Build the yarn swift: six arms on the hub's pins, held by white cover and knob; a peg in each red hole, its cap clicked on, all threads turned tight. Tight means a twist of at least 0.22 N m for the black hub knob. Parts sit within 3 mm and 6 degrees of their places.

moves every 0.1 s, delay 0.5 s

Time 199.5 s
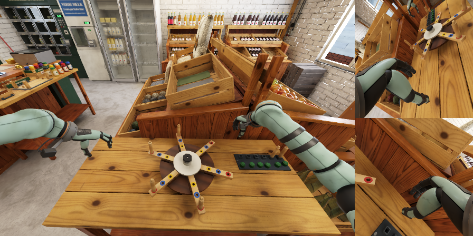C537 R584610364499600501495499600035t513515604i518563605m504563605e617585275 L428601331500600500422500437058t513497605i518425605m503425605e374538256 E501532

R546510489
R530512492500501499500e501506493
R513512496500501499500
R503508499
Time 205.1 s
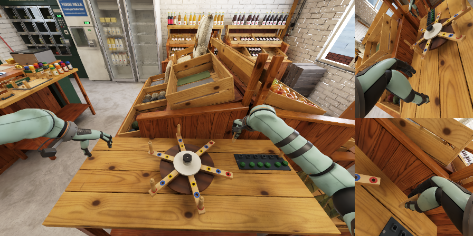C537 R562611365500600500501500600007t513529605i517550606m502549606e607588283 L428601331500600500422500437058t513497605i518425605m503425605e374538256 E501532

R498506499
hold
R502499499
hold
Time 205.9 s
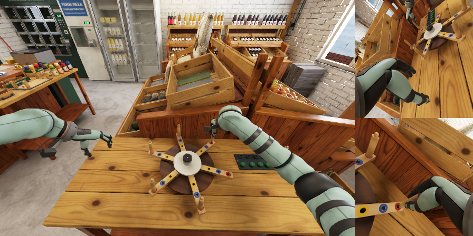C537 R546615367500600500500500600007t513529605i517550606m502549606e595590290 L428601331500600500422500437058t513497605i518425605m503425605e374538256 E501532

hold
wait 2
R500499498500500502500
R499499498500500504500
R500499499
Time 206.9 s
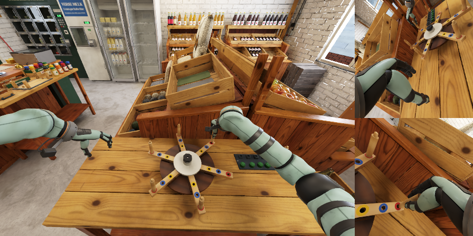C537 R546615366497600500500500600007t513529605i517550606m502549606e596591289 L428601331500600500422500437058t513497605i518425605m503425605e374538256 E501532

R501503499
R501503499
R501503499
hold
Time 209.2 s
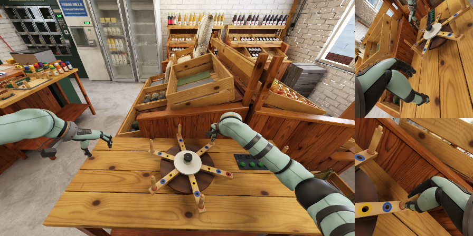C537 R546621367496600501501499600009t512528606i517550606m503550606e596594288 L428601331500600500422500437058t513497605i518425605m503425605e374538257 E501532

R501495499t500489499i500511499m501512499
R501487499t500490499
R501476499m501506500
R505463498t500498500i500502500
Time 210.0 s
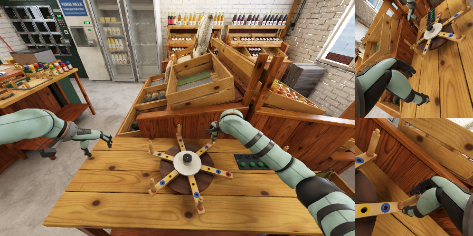C537 R546613366496600501500499600035t512516605i517563605m503563605e596591289 L428601331500600500422500437058t513497605i518425605m503425605e374538256 E501532

R560506491
R559507491
R559507492500500499500
R558507491
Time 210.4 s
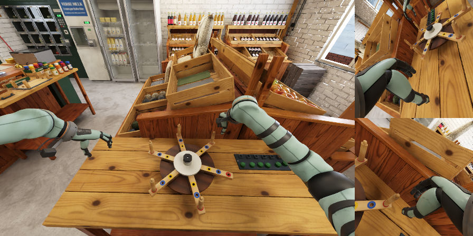C537 R559604365497600501500499600035t512515605i517564606m503563605e605586286 L428601331500600500422501437058t513497605i518425605m503425605e374538256 E501532

R558507491
R558507491500501499500
R558506491500501498500e511499483
R558506491
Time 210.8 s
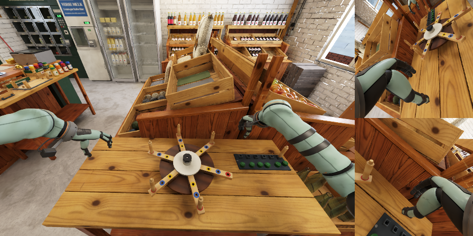C537 R585607362497600500500500600035t512516605i517564606m503563605e617585274 L428601331500600500422500437058t513497605i518425605m503425605e374538256 E501532

R556507492500500499500
R549510493
R538513493
R522512496
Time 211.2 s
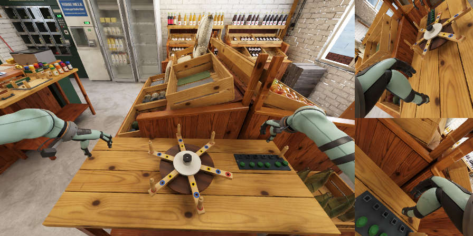C537 R614611358499600500501500600035t512516605i517564606m503563605e625583264 L428600331500600500422500437058t513497605i518425605m503425605e374538256 E501532

R509511498
R502506499500500499500
hold
hold
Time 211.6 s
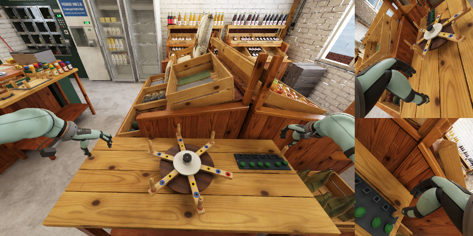C537 R633616355499600500501500600035t512516605i517564606m503563605e627583260 L428600331500600500422500437058t513497605i518425605m503425605e374538256 E501532

hold
hold
hold
R498498499
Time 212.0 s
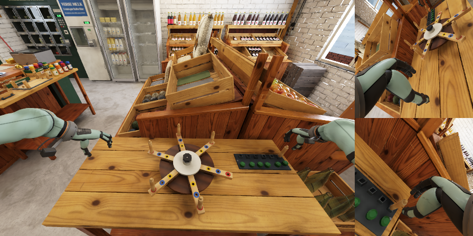C537 R635619355500600500501500600035t512516605i517564606m503563605e627584260 L428600331500600500422500437058t513497605i518425605m503425605e374538256 E501532

hold
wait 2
R499509499t500505500i500494500m500495500
R499519499
R500524499
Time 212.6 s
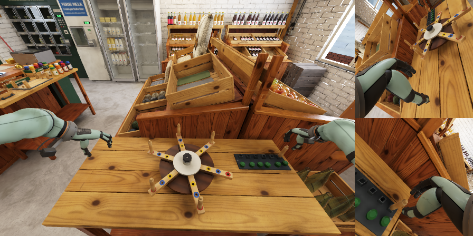C537 R634618355500600500501500600035t512516605i517564606m503563605e627584260 L428600331500600500422500437058t513497605i518425605m503425605e374538256 E501532

R500524499t500505499i500497499m500499500
R500519499t500501500i500499500m500499500
R499512499
R499506499
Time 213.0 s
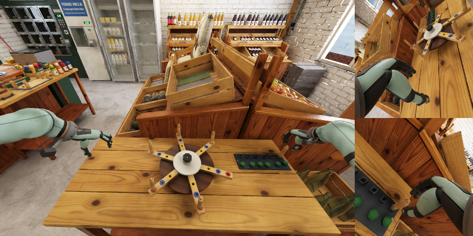C537 R634623355500600500501500600029t513519605i517560606m503560605e626586260 L428600331500600500422500437058t513497605i518425605m503425605e374538257 E501532

hold
R500498499
hold
hold
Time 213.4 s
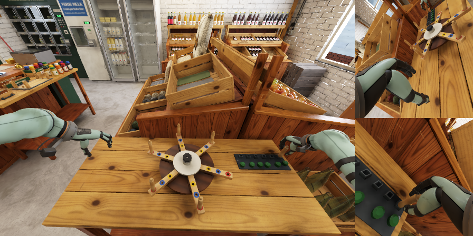C537 R634632355500600500500500600024t513521605i517557605m503558605e624590260 L428600331500600500422500437058t513497605i518425605m503425605e374538256 E501532

hold
Rt501511500i501494500m500494501
hold
Ri500494500m500493500
Ri500495499m500495499
Rt500505499i499494499m500494499
Rt500508498i499493499m500492498
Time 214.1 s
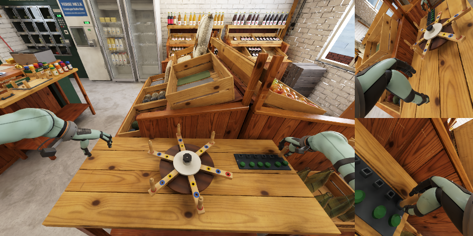C537 R634633355500600500501500600022t513522605i518556606m503557605e624590260 L428600331500600500422500437058t513497605i518425605m503425605e374538256 E501532

Ri499493499m500491497
Rt499509497i500492498m501490496
hold
Rt498511497i500495498m501492496
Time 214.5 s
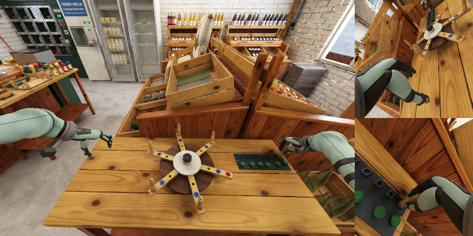C537 R634632355500600500501500600010t513529605i518551606m503552606e624590260 L428600331500600500422500437058t513497605i518425605m503425605e374538256 E501532

hold
hold
R500488499
R497476498500499500500
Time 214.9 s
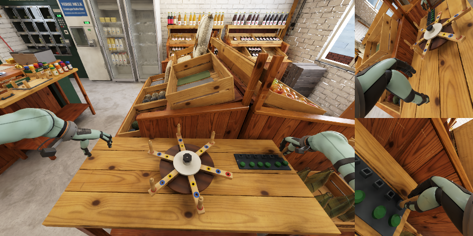C537 R634632355500600500501500600008t513527606i518548606m503548606e624590260 L428600331500600500422500437058t513497605i518425605m503425605e374538256 E501532

R484469493500495500500
R469468486500491500500
R456476481500488500500
R447486478500486500500
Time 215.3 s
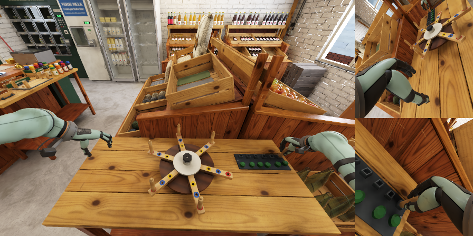C537 R634632355500600500501500600008t512527606i518547605m503548605e624589260 L428600331500600500422500437058t513497605i518425605m503425605e374538256 E501532

R444490476500486501500e502503488
R443491476499486501500e500504492
R443491476499486501500
R443491476500486501500
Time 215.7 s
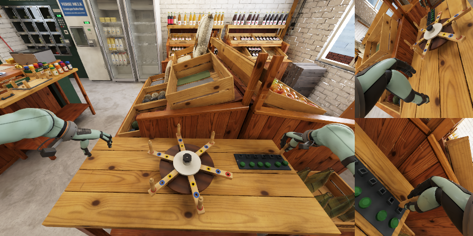C537 R622619350501600500489500599008t512527606i518547605m503548605e628585255 L428600331500600500422500437058t513497605i518425605m503425605e374538256 E501532

R443491477500486501500
R443491477499486501500
R443491476499486501500e494504513
R444492476500486501500e491507516
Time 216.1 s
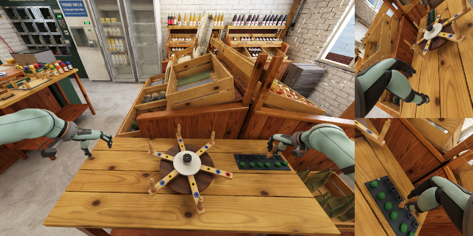C537 R601616342501600500471500596008t512527606i518547605m503548605e629586251 L428601332500600500422500437058t513497605i518425605m503425605e374538257 E501532

R450495479500487501500e490508517
R458499482499489501500e489509516
R473505488499493501500e491510509
R488509494500496501500
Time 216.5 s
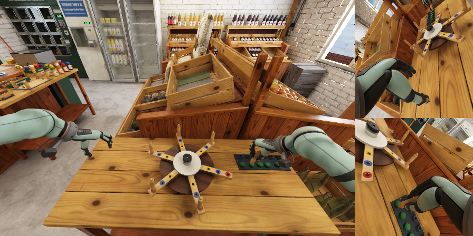C537 R577613332501600500452500588008t512527606i518547605m503548605e628586254 L428601332500600500422500437058t513497605i518425605m503425605e374538257 E501532

R497506498
hold
hold
R500499499
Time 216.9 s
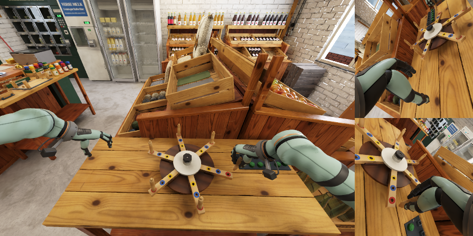C537 R557612323501600500438501578008t512527606i518547605m503548605e624590260 L428601332500600500422500437058t513497605i518425605m503425605e374538257 E501532

hold
hold
R501499499
hold
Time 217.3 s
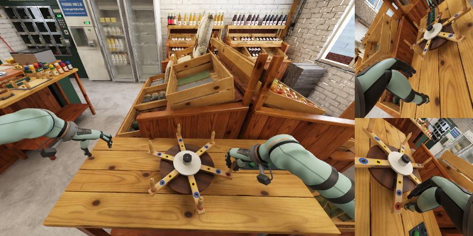C537 R555614323500600500436500577008t512527606i518547605m503548605e623591259 L428601331500600500422500437058t513497605i518425605m503425605e374538257 E501532

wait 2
R499500501497500498500
R498501502494500496500
R498500502495500497500
R499500500
R500500499
R501501498
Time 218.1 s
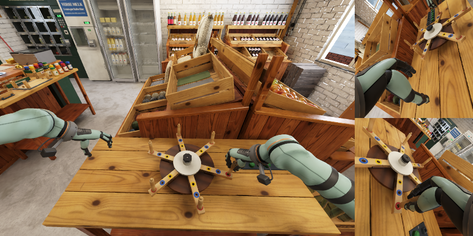C537 R555615323501600498436502577008t512527606i518547605m503548605e623591260 L428600332500600500422500437058t513497605i518425605m503425605e374538257 E501532

R501502499
R500503499
R500503499
R501502499
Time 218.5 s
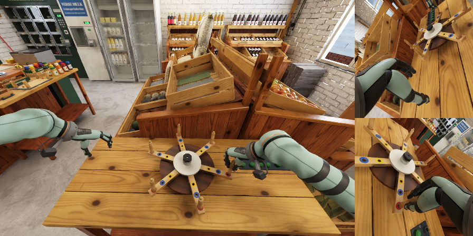C537 R555616324504600494436508577008t512527606i518547605m503548605e622589263 L428601331500600500422500437058t513497605i518425605m503425605e374538256 E501532

R501501499
hold
hold
R501503499
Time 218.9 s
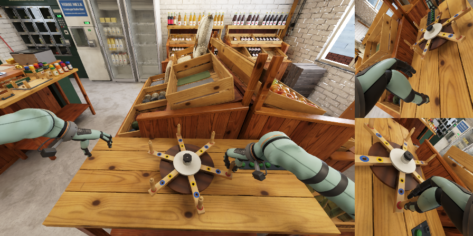C537 R555617324504600494436507577008t512527606i518547605m503548605e622591263 L428601331500600500422500437058t513497605i518425605m503425605e374538257 E501532

R502506498
R501508498
R501508499
R501507499
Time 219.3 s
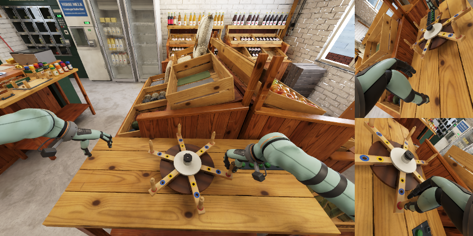C537 R555618324504600494436507577008t512527606i518547605m503548605e622591262 L428601332500600500422500437058t513497605i518425605m503425605e374538257 E501532

R501505499
hold
hold
R500500500t499505499i500502500m500501500
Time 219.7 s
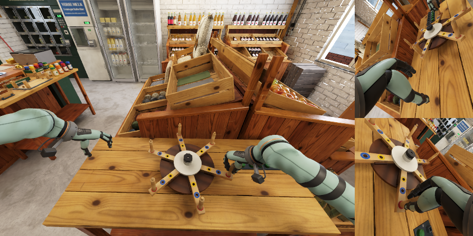C537 R555621324504600494436507577008t512527606i518547605m503548605e622592261 L428601332500600500422500437058t513497605i518425605m503425605e374538257 E501532

R500498500t500502500i500501500m500501500
R499497499t500499500
R499496499t500499500
R499496500t500498500i500501500m500501500
R500496500t500498500i500502500m500502500
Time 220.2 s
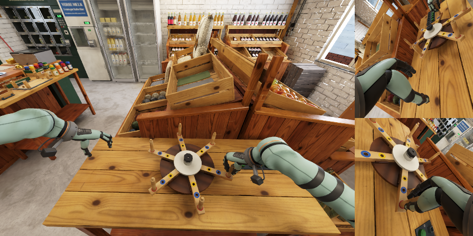C537 R555622324504600494436507577009t512526606i518547605m503548605e622593261 L428601332500600500422500437058t513497605i518425605m503425605e374538257 E501532

R500497499t500494499i500506500m500506500
R500496499t501492499i500513500m500511500
R500487499t501492499i500513500m500511500
R501477499i500509500
